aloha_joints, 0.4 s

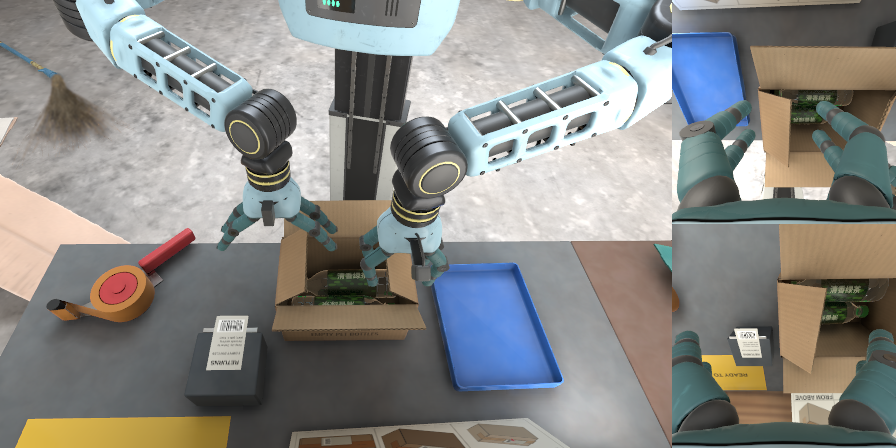R joints 88 26 -105 99 -100 73 151, 459 -50 233, 10 2 -100, -26 97 -1, 112, tips 19 -89 117, 19 89 117, -19 88 118, -19 -88 117. L joints 90 41 -105 103 -95 75 -12, 469 151 245, 4 1 -100, 26 -96 0, 67, tips 19 41 131, 19 -42 131, -19 -42 131, -19 42 131. Torso joints 841. Base. Camera 781 127 739, -59 -15 -79, -25 97 1
[1.575, 0.718, -1.827, 1.794, -1.667, 1.311, -0.210, 0.60, 0.019, 0.041, 0.131, 0.019, -0.042, 0.131, -0.019, -0.042, 0.131, -0.019, 0.042, 0.131, 1.540, 0.446, -1.826, 1.732, -1.737, 1.267, 2.632, 1.00, 0.019, -0.089, 0.117, 0.019, 0.089, 0.117, -0.019, 0.088, 0.118, -0.019, -0.088, 0.117, 0.841, 0.000, 0.000, 0.000]

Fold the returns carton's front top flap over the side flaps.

[1.559, 0.447, -1.813, 1.296, -1.631, 1.271, -0.428, 0.60, 0.019, 0.042, 0.131, 0.019, -0.042, 0.131, -0.019, -0.042, 0.131, -0.019, 0.042, 0.131, 1.542, 0.244, -1.847, 1.847, -1.974, 1.257, 3.011, 1.00, 0.019, -0.089, 0.117, 0.019, 0.089, 0.117, -0.019, 0.089, 0.116, -0.019, -0.089, 0.117, 0.841, 0.000, 0.000, 0.000]
